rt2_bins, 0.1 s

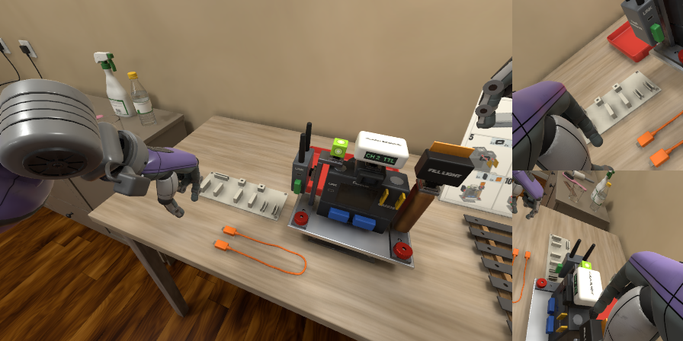R 393 -279 329, 1 0 -100, 77 64 1, 22, tips 15 21 124, 15 72 125, 6 43 74, -10 40 66. L 450 126 144, 0 0 -100, -90 44 0, 14, tips 15 -27 125, 15 -67 126, 6 -44 74, -10 -40 66. Base. Head 0 40. Camera 189 0 438, 77 0 -64, 0 -100 0

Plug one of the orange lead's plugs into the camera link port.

0 128 128 128 128 128 128 197 128 128 128 128 128 128 128 128 128 128 128 128 132 117 114 128 128 132 219 128 128 128 128 128 128 128 128 128 128 128 128 128 128 128 128 128
